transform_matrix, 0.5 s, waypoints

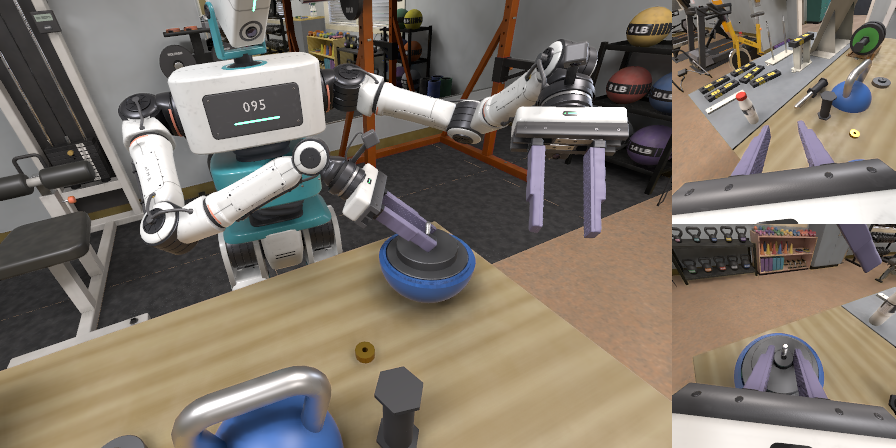R 471 252 117, 37 70 -62, 88 -47 0, 35. L 655 336 237, 67 -47 -57, -57 -82 0, 51. Base. Camera 934 -21 506, -81 18 -55, 27 96 -9
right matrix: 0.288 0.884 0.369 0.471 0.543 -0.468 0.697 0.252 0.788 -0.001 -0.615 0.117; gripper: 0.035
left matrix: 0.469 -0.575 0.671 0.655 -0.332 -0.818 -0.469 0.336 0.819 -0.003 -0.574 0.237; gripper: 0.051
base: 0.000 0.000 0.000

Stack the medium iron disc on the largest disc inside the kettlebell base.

right matrix: 0.288 0.884 0.369 0.470 0.544 -0.468 0.697 0.251 0.788 0.000 -0.615 0.117; gripper: 0.050
left matrix: 0.469 -0.575 0.671 0.655 -0.332 -0.818 -0.469 0.336 0.819 -0.002 -0.574 0.237
